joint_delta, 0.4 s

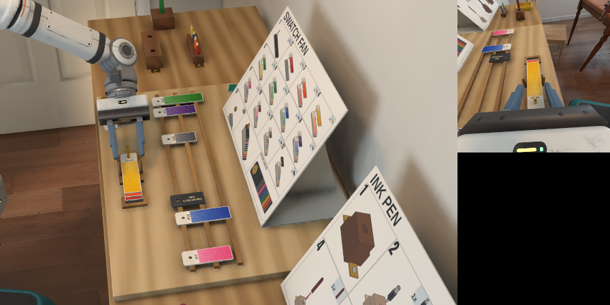R joints -26 18 108 126 -76 126, 539 41 56, 22 -76 -61, -96 -26 -1, 45. Torso joints 300. Camera 861 -1154 1003, -7 79 -61, 100 9 0

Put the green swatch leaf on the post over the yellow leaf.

R459456511470542426500
